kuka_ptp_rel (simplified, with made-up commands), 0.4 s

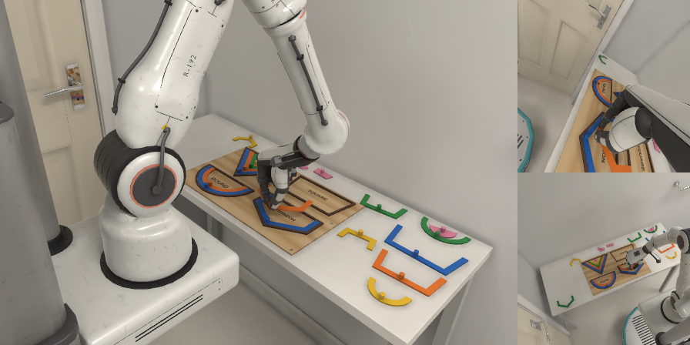R joints 11 21 129 44 56 -152, 455 72 62, -2 5 -100, 20 98 5, 0, tips 21 53 176, 23 80 178, 9 64 89, -15 60 80, -31 59 73. Torso joints 551. Base. Camera -235 -553 690, 62 60 -51, 71 -70 3

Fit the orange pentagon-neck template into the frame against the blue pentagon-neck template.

PTP_REL {A1 1.39, A2 2.92, A3 -0.43, A4 1.63, A5 -0.83, A6 -3.32}
